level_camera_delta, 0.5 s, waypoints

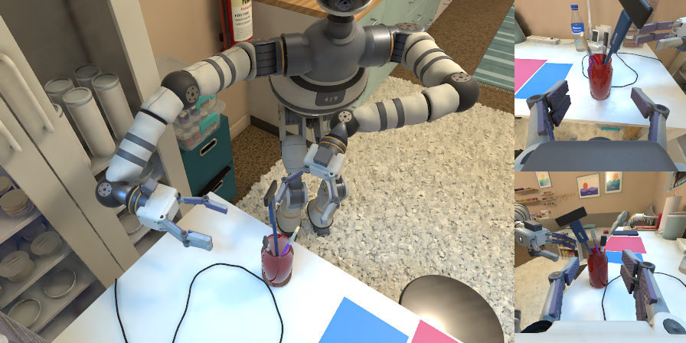R -107 573 384, 94 8 -32, -32 5 -94, 70. L 79 605 443, -49 37 -79, -85 0 52, 99. Camera 734, -2 74 68, 100 3 0

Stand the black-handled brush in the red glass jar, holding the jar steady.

done
